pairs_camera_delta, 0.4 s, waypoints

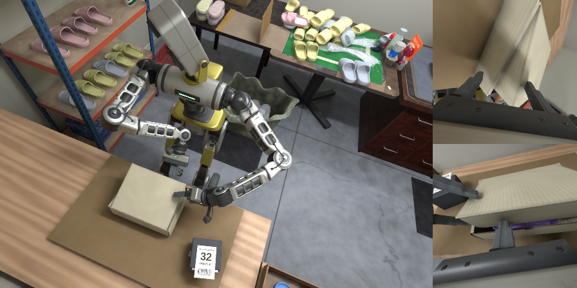R -203 156 1092, -27 96 9, -96 -28 6, 0. L -137 232 1052, -78 15 61, -61 -43 -67, 90. Base. Camera 1912, 11 -56 -82

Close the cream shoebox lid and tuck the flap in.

R: position x=+3 y=-16 z=+8 rotation rx=+0.8 ry=-0.6 rz=-0.6 | L: position x=-2 y=+12 z=+22 rotation rx=-8.9 ry=-3.5 rz=+1.0 grip=-1 | base forward=+0 left=+0 turn_left=+0.0
